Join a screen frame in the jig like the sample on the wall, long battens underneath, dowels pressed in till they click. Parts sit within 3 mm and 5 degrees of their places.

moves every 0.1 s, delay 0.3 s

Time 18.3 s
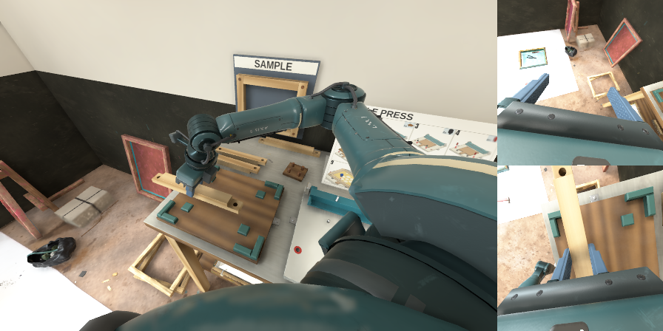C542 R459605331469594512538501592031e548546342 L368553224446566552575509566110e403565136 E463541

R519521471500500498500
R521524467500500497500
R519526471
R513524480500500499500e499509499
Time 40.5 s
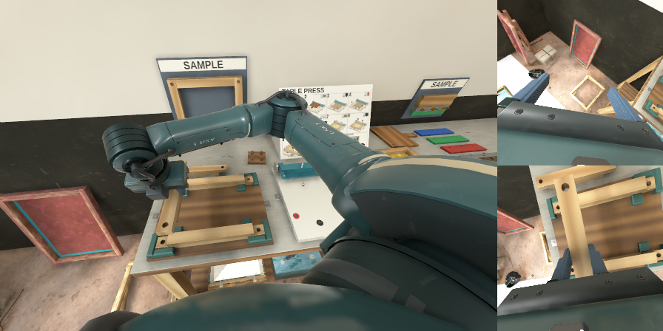C542 R450597322495593537599500514031e518549339 L368553224446566552575509566110e403565136 E463541

R498515499
R499508499
hold
hold
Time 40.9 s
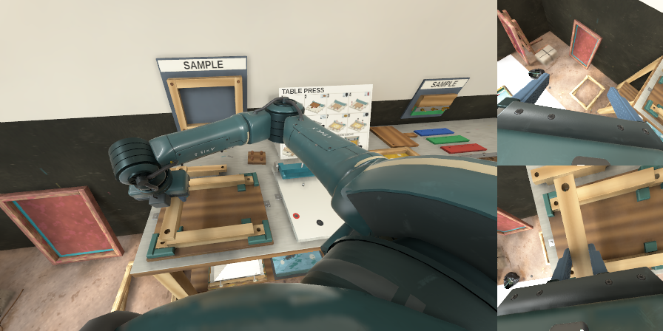C542 R449604322495593537599500514031e518552338 L368553224446566552574509566110e403565136 E463541

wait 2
R492506504499500500500
R482514508498500500500
R474521512496500500500
R471523513496500500500
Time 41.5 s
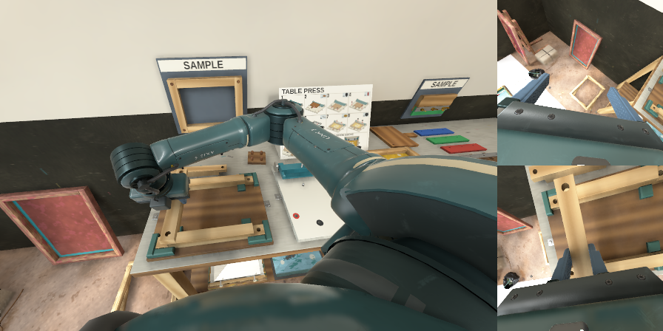C542 R449605321495593537599500514031e517554338 L368553224446566552574509566110e403565136 E463541

R478524511497500500500
R487524506
R495520502
R498515500500500500500
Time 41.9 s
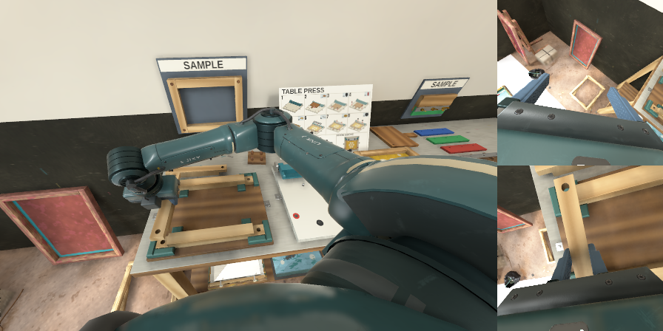C542 R438614326496595531599500514031e512557336 L368553224446566552574509566110e403565136 E463541

R499508501
R500503502
R500501502
R500501502
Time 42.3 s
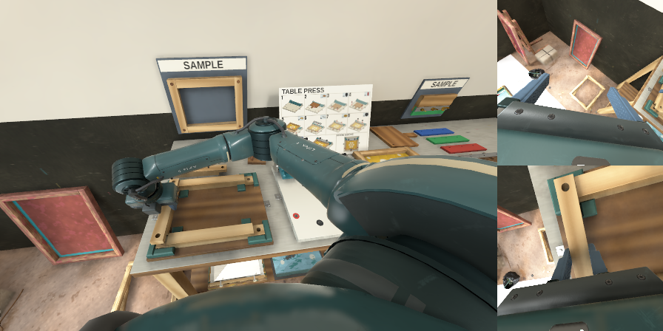C542 R436623327496595531599500514031e509562334 L368553224446566552574509566110e403565136 E463541

R500503501502500500500
R500505500503500501500
R500506499503500501500
R501506498503500500500
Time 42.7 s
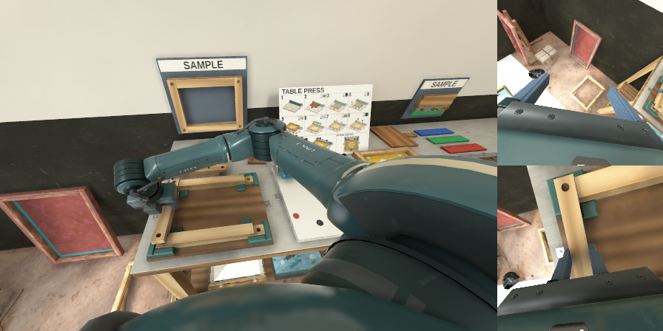C542 R436623328496595531599500514031e509562334 L368553224446566552575509566110e403565136 E463541

R501505498
R500504499
R500503500
hold
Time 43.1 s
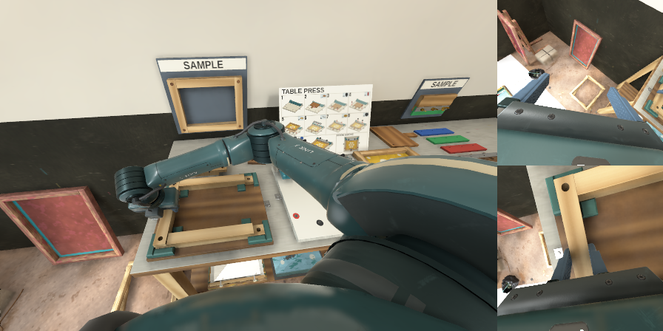C542 R436626328495593535599500514031e509563333 L368553224446566552574509566110e403565136 E463541

hold
R500502500499500500519
hold
hold
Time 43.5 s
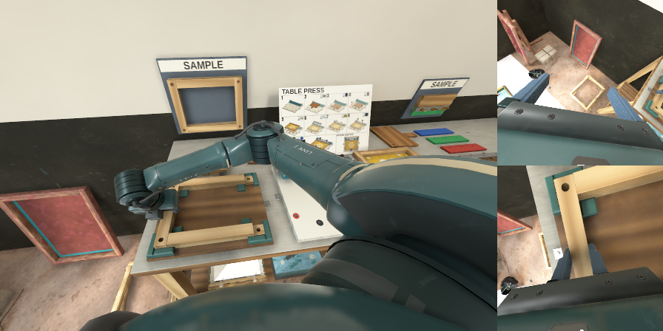C542 R436626328495593537599500514031e508564333 L368553224446566552574509566110e403565137 E463541

hold
hold
hold
hold
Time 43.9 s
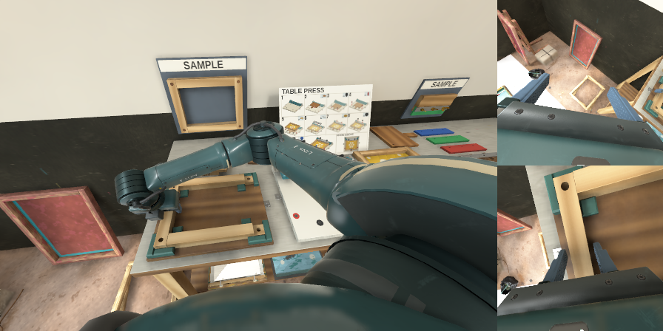C542 R436627328495593536599500514050e508564333 L368553224446566552574509566110e403565136 E463541

hold
R500486500
R501472501
R502460504500497500500
R504456508499493500500
R507463514499488500500
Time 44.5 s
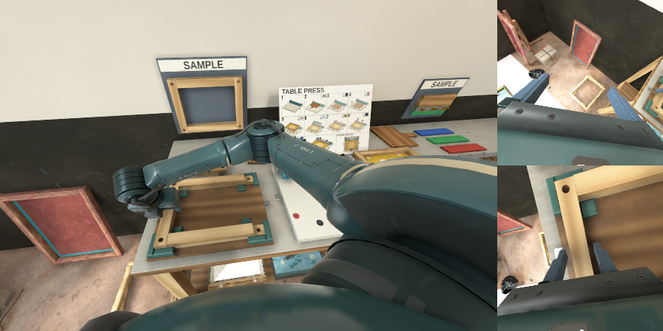C542 R436623328495593536599500514050e509563333 L368553224446566552575509566110e403565136 E463541

R509476520500483499500
R511487524500481499500
R511492524500480499500
R511496524499480499500
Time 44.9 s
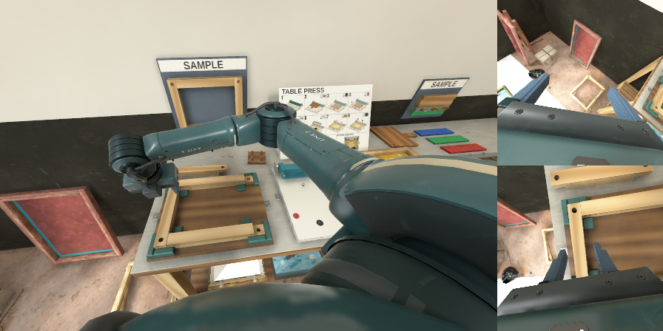C542 R438607332490594534596500527050e513554337 L368553224446566552575509566110e403565137 E463541

R511498524499480499500
R511498524500481499500
R511498523500480499500
R511497523500480499500
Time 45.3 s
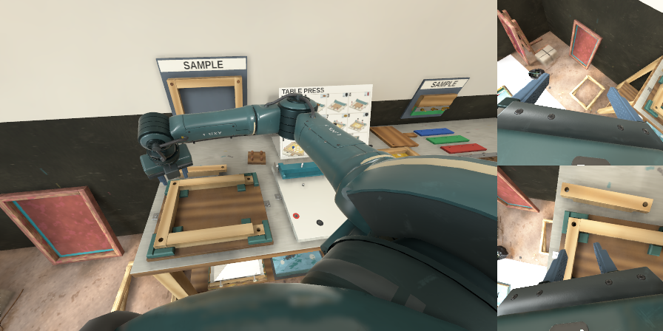C542 R443604343482594529584499554050e525552340 L368553224446566552575509566110e403565136 E463541

R512498524500480499500
R512498524500480499500
R512498523499480499500
R512497523499480499500
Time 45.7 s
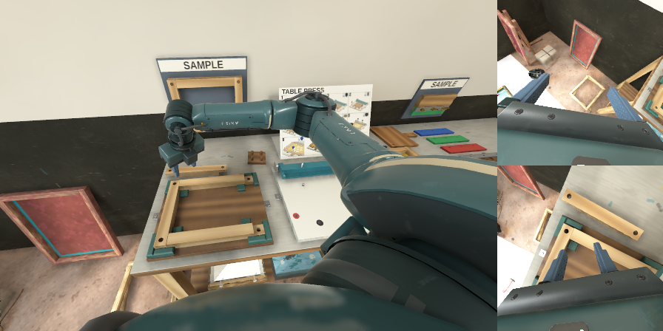C542 R447603352476594523566499575050e535551342 L368553224446566552575509566110e403565136 E463541

R512498523500480499500
R512498523500480499500
R512498523500480499500
R512497523500480499500
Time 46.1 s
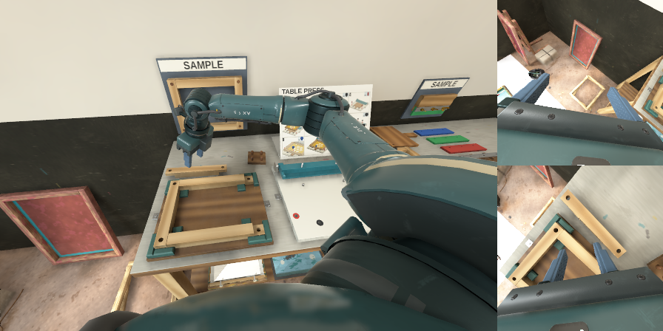C542 R453602363471595514541499591050e542551342 L368553224446566552575509566110e403565136 E463541

R512498523500481499500
R511498521500482499500
R510498518500484499500
R507498513500488500500
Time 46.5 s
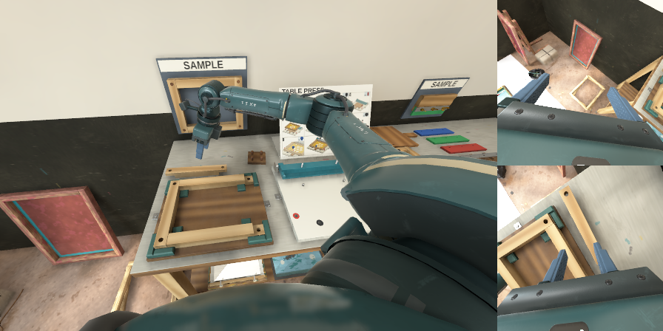C542 R458601372470595504513500599050e544551342 L368553224446566552575509566110e403565136 E463541

R505499509500492500500
hold
hold
hold
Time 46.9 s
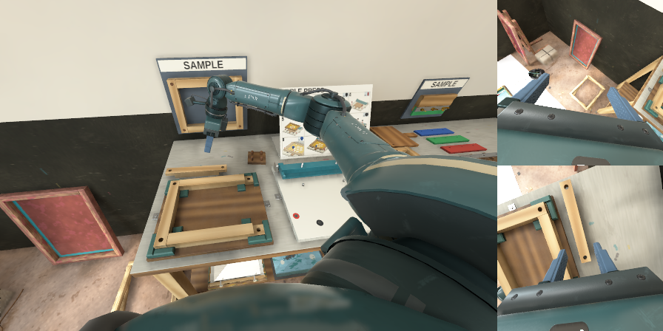C542 R461600379470595497493500600050e542551342 L368553224446566552574509566110e403565136 E463541

hold
hold
R493507499
R485516497
R475527495500499499500
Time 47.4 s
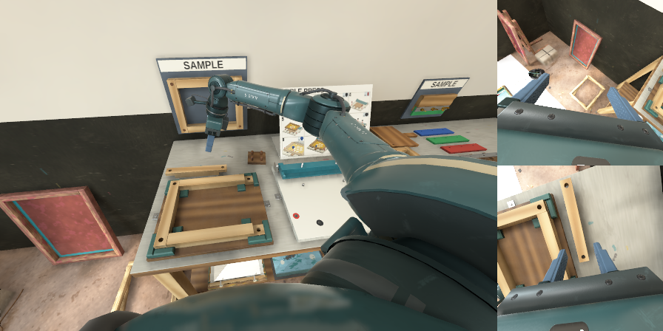C542 R462600380470595497491500600050e542551342 L368553224446566552574509566110e403565136 E463541

R471533494
R471538494501499500500
R477539495
R487536497
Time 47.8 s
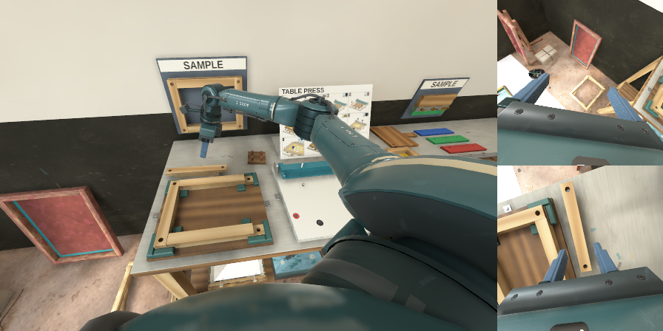C542 R454608378471596496490501599050e536554342 L368553224446566552574509566110e402565136 E463541

R495531499
R500523501
R500515501
R500507500
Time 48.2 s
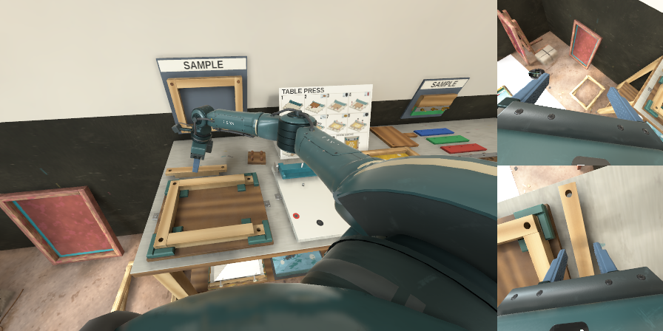C542 R446624376471596497489500599050e526561339 L368553224446566552574509566110e403565136 E463541

hold
hold
hold
R500500500
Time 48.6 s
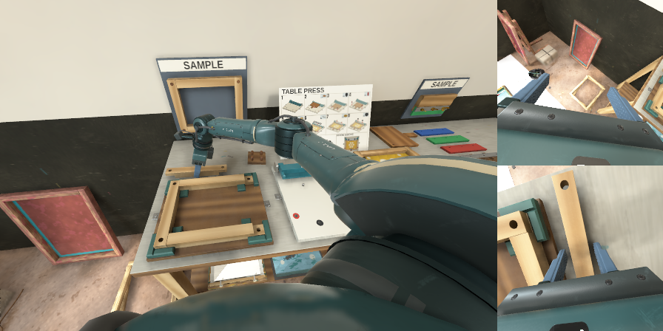C542 R446630376470595497489500599050e525564338 L368553224446566552575509566110e403565136 E463541

R500500500500500500460
R500500500500500500460
R500500500500500500460
R500500500500500500464
hold
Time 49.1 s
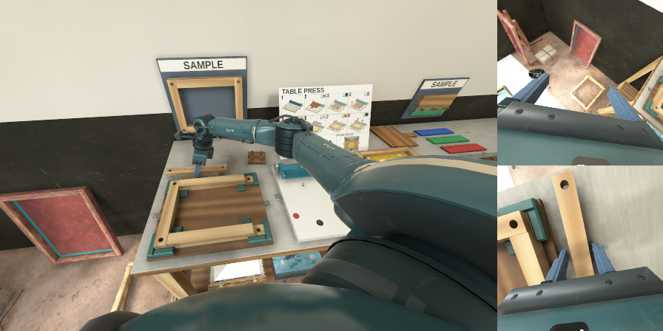C542 R446630376470595497490500599040e525564338 L368553224446566552574509566110e403565137 E463541

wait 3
R500488500
R500474500e505485504
R501459499500501500500e507478506
R503454497499502500500e511477505
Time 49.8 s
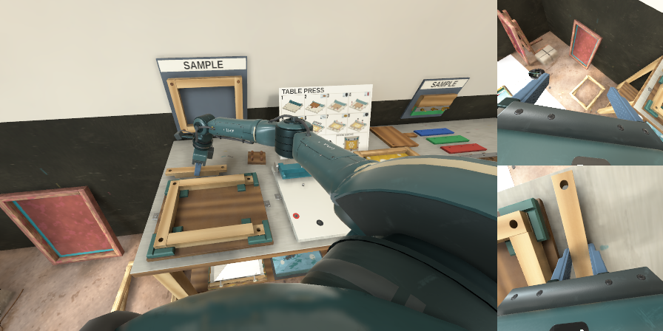C542 R446630376470595497490500599031e525564338 L368553224446566552574509566110e403565136 E463541

R507458494500507500500
R512469490500513500500
R516481488499517500500
R517489487499518501500
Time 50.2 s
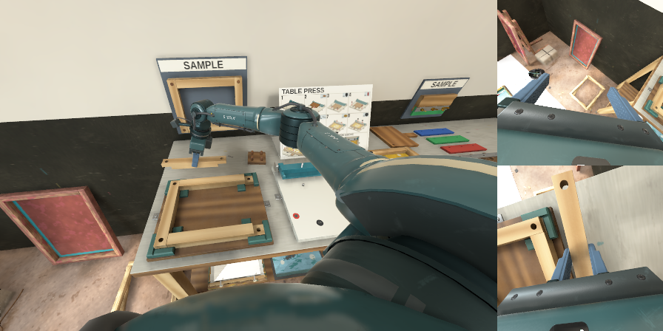C542 R447615376470595498491500600031e528556340 L368553224446566552574509566110e403565136 E463541

R517495487500519500500
R518498486499519500500
R518500486499519500500
R518500486499519500500
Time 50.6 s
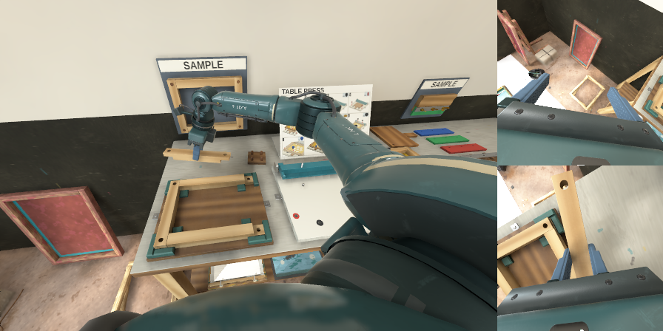C542 R453605371470595504513500599031e539552342 L368554224446566552575509566110e403565136 E463541

R518500486500519500500
R519500486500519500500
R519501486499519500500
R518501486499519500500
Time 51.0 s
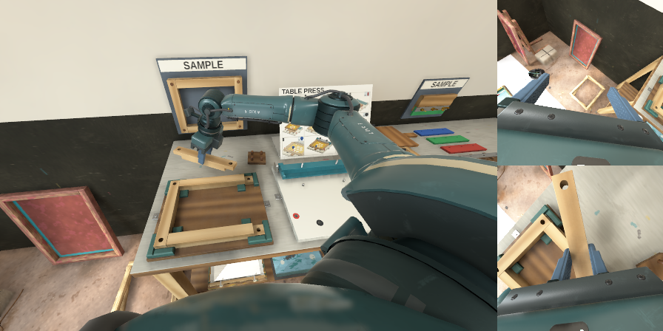C542 R460605365473595512540500592031e548551342 L368553224446566552575509566110e403565136 E463541

R518501486500519500500
R519500486500519500500
R519500486499519500500
R519500486499519500500
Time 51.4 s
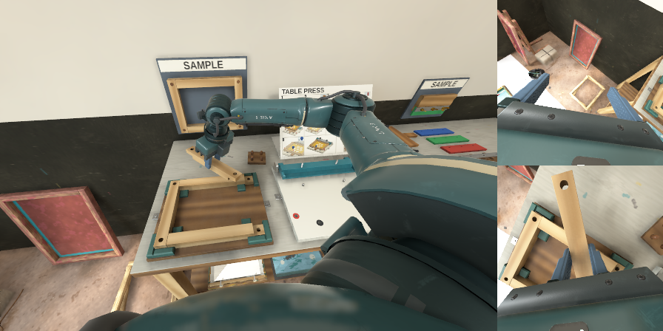C542 R468605360477595519564500577031e555550341 L368553224446566552575509566110e403565136 E463541

R518500486500519500500
R518500486500519500500
R519500485500519500500
R519500486499519500500e508496498
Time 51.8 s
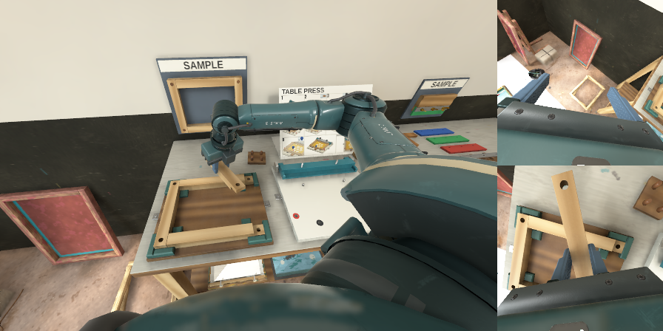C542 R476605354484596525583500556031e560550340 L368553224446566552575509566110e403565136 E463541

R517501487499517500500
R514500489500514500500
R510500491500510500500
R507500494500507500500
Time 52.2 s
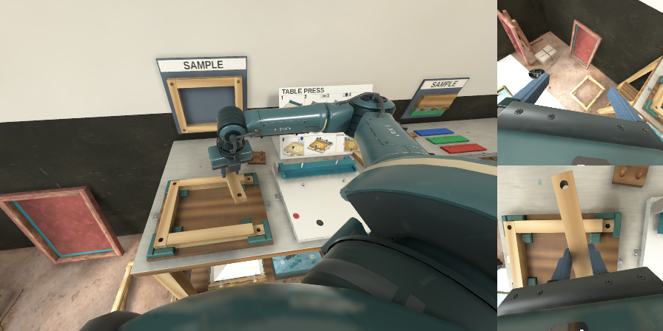C542 R484605348491595528595500531031e564550339 L368553224446566552575509566110e402565136 E463541

hold
R501500499
hold
hold
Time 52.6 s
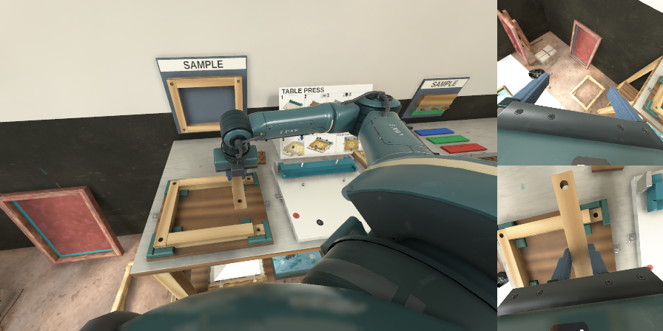C542 R489605344495595530599500516031e566550338 L368553224446566552574509566110e402565137 E463541

hold
R509507495498501499500
R518514490496501499500
R527520485495500498500
R529523484494500498500
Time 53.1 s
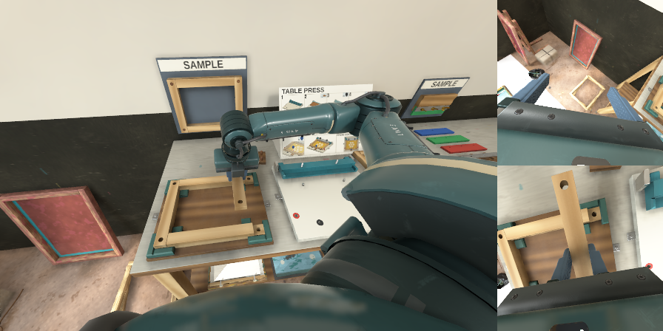C542 R490605344496595530599500515031e566550338 L368553224446566552575509566110e402565137 E463541

R523525487495500498500
R513524492497500498500
R505520497
R501515500
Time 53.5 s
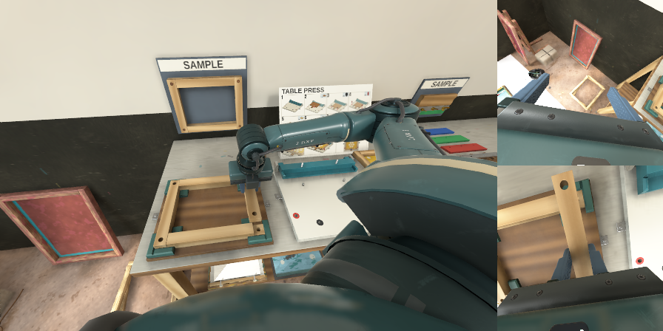C542 R500614338499598522599498514031e574552335 L368553224446566552575509566110e402565137 E463541

R500509501
R500504502
R500501502
R500501502
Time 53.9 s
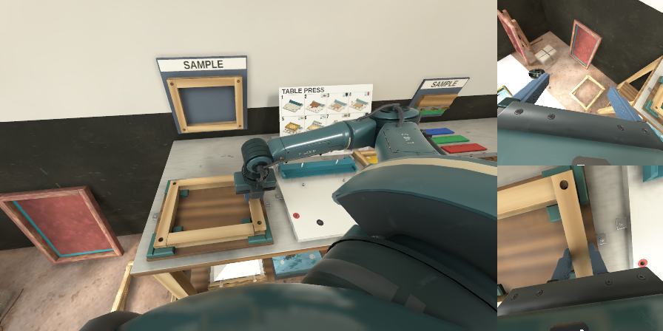C542 R503622336500598521599497514031e576554333 L368553224446566552574509566110e402565137 E463541

R500503501502501500500
R500505500503501501500
R501506499503500501500
R501506498503500500500
